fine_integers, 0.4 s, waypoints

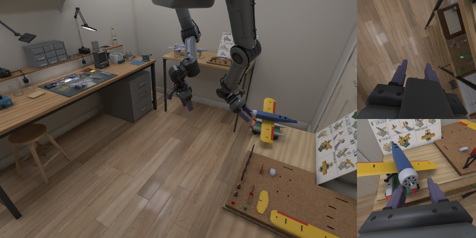R 365 -162 933, 43 -73 -53, -86 -51 0, 56. L 48 -10 992, 34 4 -94, 11 -99 0, 48. Base. Camera -387 -871 1534, 34 77 -55, 92 -40 1
36513,-16241,93293,20758,-11830,11525,5566,4805,-974,99170,-30673,-1697,-5451,4760,0,0,0

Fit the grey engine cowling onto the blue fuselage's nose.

36544,-16300,93319,20740,-11834,11537,5557,4844,-1024,99172,-30674,-1699,-5456,4760,-634,268,-190
